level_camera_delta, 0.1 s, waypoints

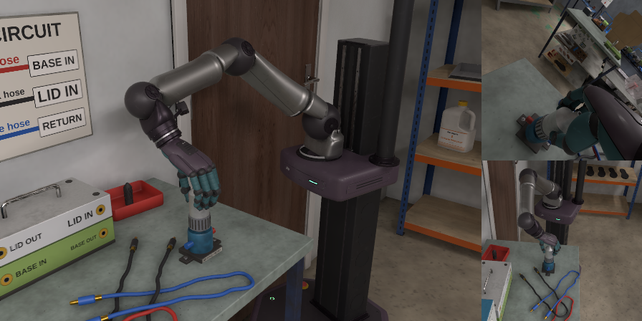R -89 451 897, 1 100 0, 90 -1 -45, 34, tips 16 24 124, 22 73 125, 4 73 125, -13 67 122, -28 69 109. Base. Camera 582, 0 37 93, 100 0 0

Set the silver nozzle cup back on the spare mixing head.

R502501501500562500486t503529490i499480495m500489497r500501500l500501500 B500500500
